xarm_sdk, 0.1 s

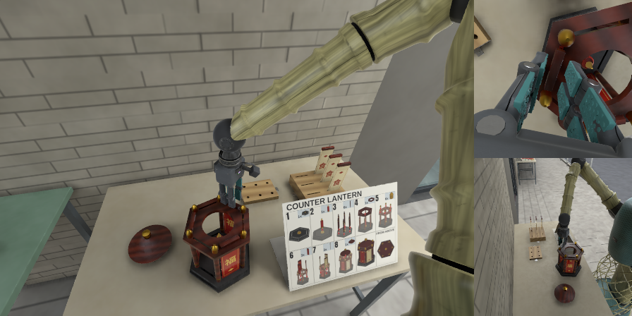R 582 -122 252, 0 0 -100, -70 71 1, 26. Base. Head -15 37. Camera 136 -23 763, 77 -21 -61, -26 -97 0
arm.set_servo_cartesian([581.8, -122.5, 252.4, 179.6, 0.0, -135.6])
arm.set_gripper_position(194)
base.move(0.0, 0.0, 0.0)
head.move(-15.0, 37.5)

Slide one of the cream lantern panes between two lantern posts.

arm.set_servo_cartesian([581.8, -131.5, 294.4, 179.6, -0.1, -142.7])
base.move(-0.1, 0.0, 0.0)
